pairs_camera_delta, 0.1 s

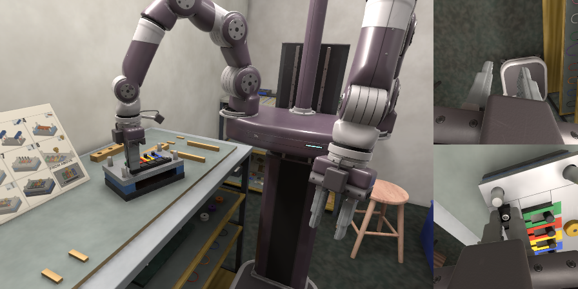R -250 58 790, -3 93 37, -63 -31 71, 14. L 206 151 491, -18 96 20, -72 -27 64, 36. Base. Camera 462, 3 -93 -36

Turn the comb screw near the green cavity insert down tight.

R: position x=+0 y=+0 z=+0 rotation rx=+0.8 ry=-25.9 rz=-10.7 | base forward=+0 left=+0 turn_left=+0.0
